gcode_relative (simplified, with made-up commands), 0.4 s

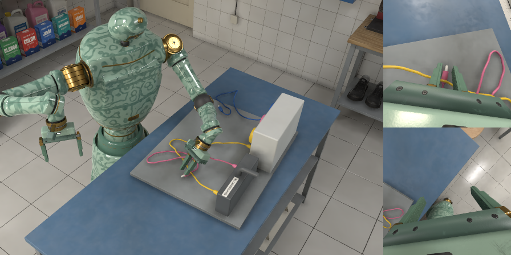R 418 -430 986, 19 -6 -98, -34 -94 -1, 110. L 593 -3 810, -2 -59 -81, -100 5 -1, 24. Base. Camera 1523 -708 2057, -59 47 -65, 59 81 4

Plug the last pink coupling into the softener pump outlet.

T2 G91 G1 X1.0 Y4.8 Z-21.0 A-0.6 B0.0 C0.0 S24.4
